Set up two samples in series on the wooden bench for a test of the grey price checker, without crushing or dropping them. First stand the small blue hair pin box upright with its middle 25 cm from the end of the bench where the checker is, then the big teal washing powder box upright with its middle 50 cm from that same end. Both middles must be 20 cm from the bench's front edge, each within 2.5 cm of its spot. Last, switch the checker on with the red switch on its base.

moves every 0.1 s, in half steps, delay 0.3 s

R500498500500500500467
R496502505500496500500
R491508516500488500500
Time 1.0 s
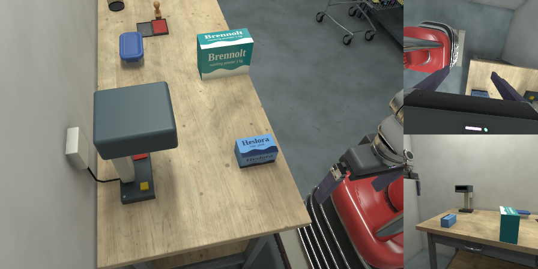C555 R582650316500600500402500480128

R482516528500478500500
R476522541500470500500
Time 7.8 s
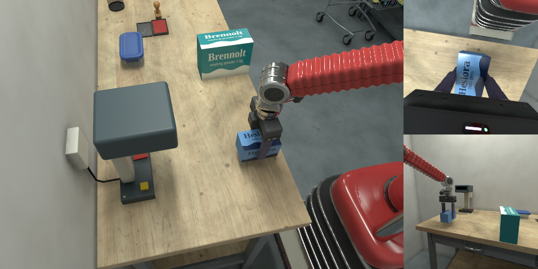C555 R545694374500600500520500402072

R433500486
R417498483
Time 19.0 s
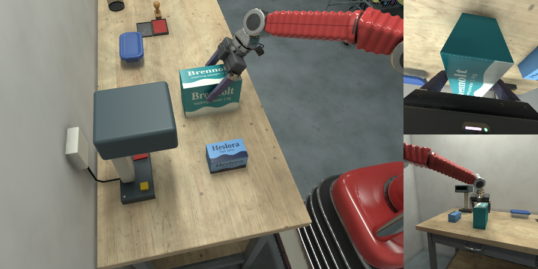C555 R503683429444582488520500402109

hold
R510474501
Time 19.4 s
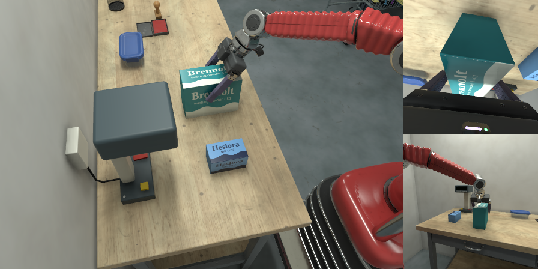C555 R503684429444582488520500402109

R536406505500500500460
R528414492499498502460
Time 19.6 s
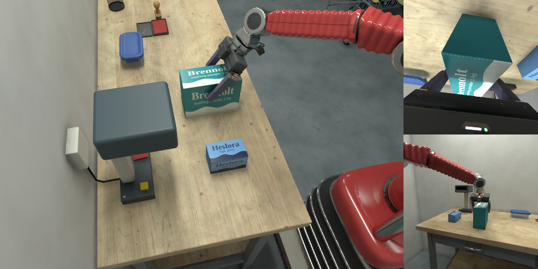C555 R505681429444582488520500402109

R510440476498496506460
R485470449497494510500
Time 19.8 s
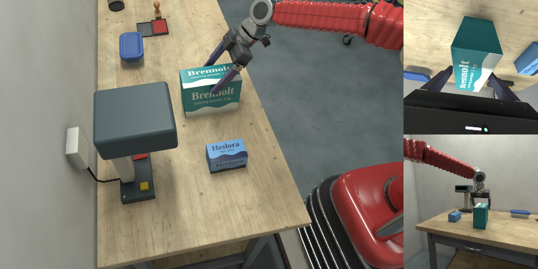C555 R508672430444582489520500402109

R462494422496492513500
R448508403494492517460
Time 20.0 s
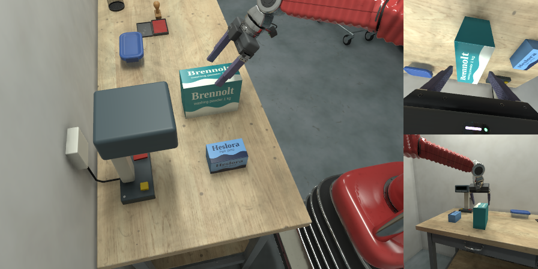C555 R511664429443581488521500402109

R443514397494490519460
R440514394494490519460
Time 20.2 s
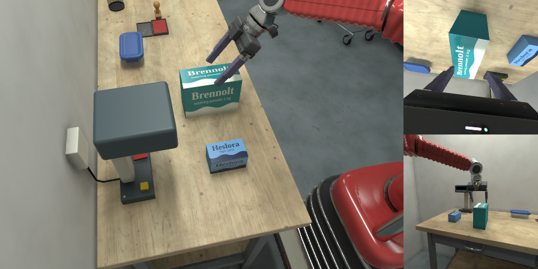C555 R509662426441580486522500402100

R440516394494490519460
R441514392493490521460
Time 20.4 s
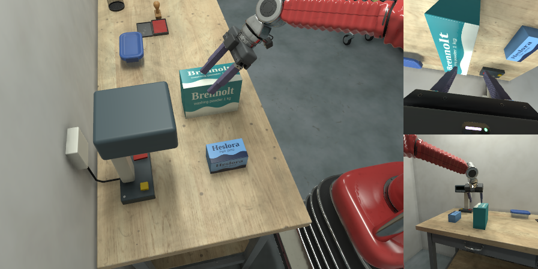C555 R503664413436575483526499403077

R440516394493490521460
R435526403494490519460
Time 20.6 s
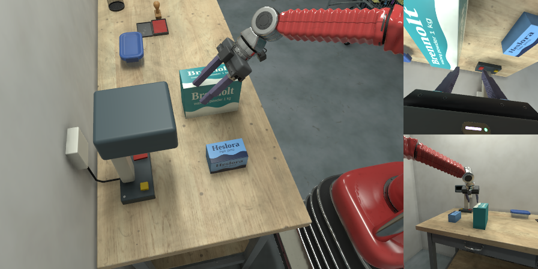C555 R496665403432570479529499404065

R426538417495492515460
R418552442497496510466
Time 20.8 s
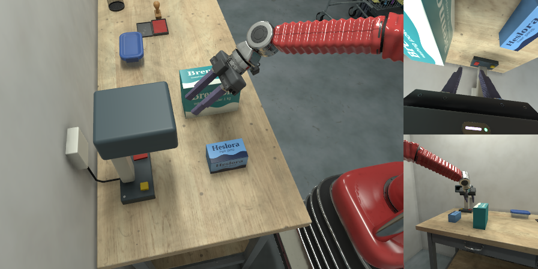C555 R490667392428565475533499405047

R414564461
R411570471
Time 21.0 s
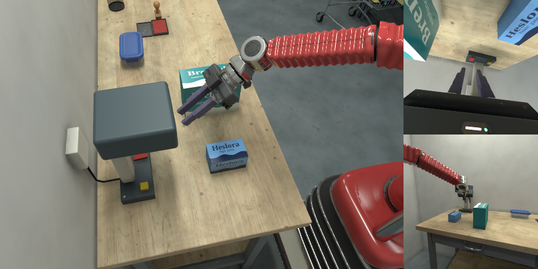C555 R484670382425560471536500407029

R414568472
R430552477
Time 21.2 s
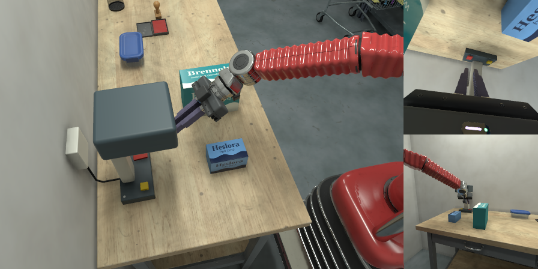C555 R475676377424558470537500407011

R449536481
R473516491
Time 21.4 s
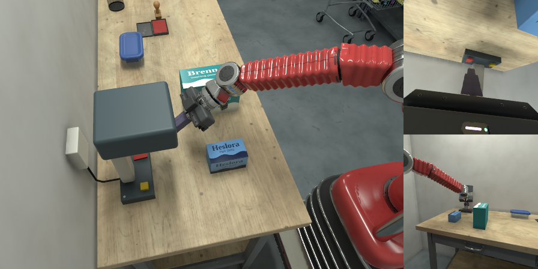C555 R466684374424558470537500407000

hold
hold
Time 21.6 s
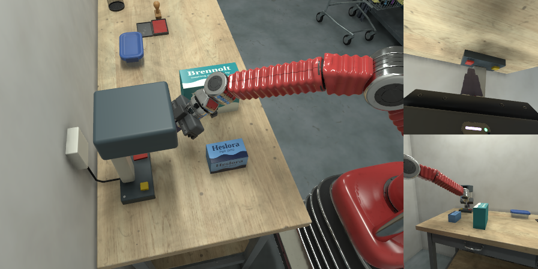C555 R459689371424558470537500407000

hold
hold
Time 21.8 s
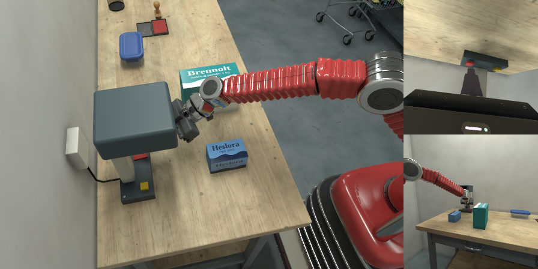C555 R457691371424558470537500407000

R488504498
R478512495
R479518493
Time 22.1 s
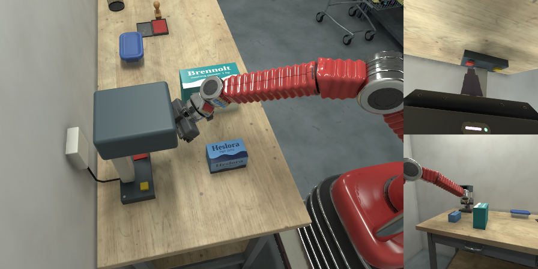C555 R457690371424557470537500407000

R487518496
R494516500
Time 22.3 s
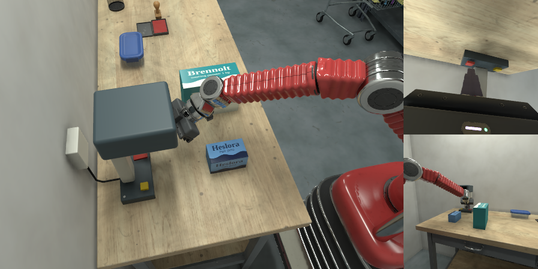C555 R456691371424557470537500407000

R497514501
R500512500
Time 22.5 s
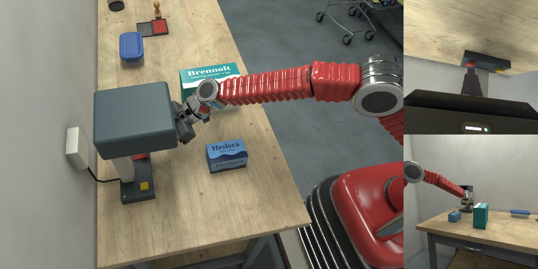C555 R454693370424558470537500407000

R500510500
hold
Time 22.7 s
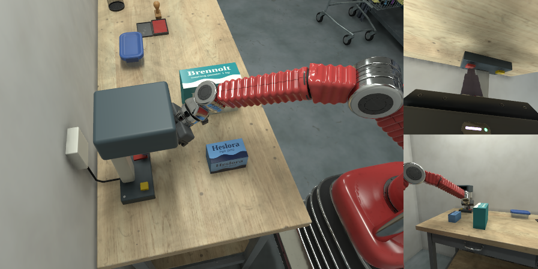C555 R453695370424558470537500407000

hold
R506484502
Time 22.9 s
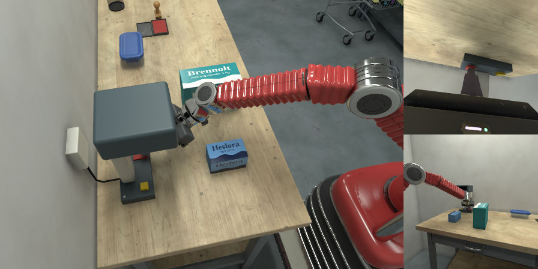C555 R453696370424557470537500407000

R515464505500500500540
R535444516500500500540
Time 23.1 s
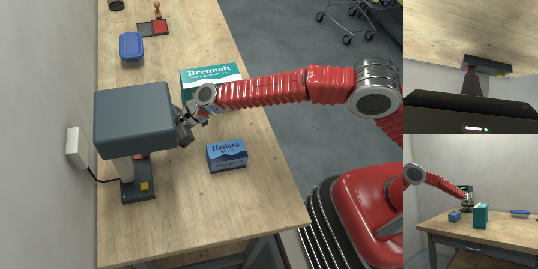C555 R453696370424557470537500407000

R556442522500500500540
R571434527500500500540
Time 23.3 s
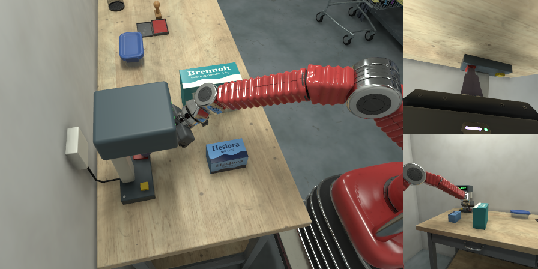C555 R454696370424557470537500407000

R577434529500498500540
R578430532501498498540
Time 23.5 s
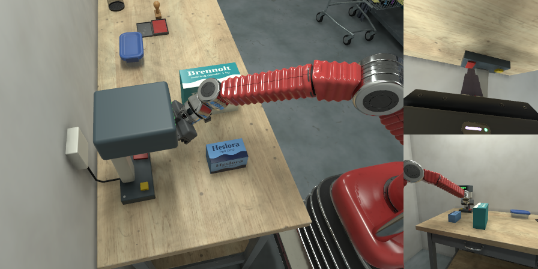C555 R455692371424557470537500407000

R579428530501500498540
R575424529501500498540
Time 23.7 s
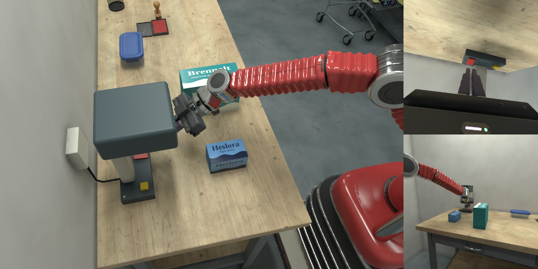C555 R464685374423557470536500407011

R573422528501500498540
R571420527501498498540
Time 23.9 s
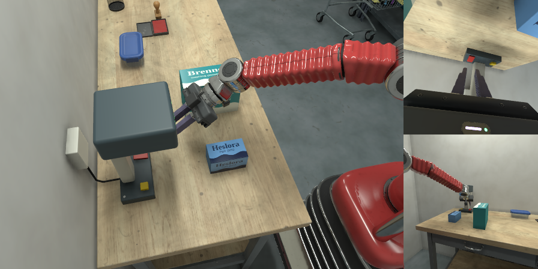C555 R472678377424557470537500407029

R570420529500500500540
R568424529500500500540
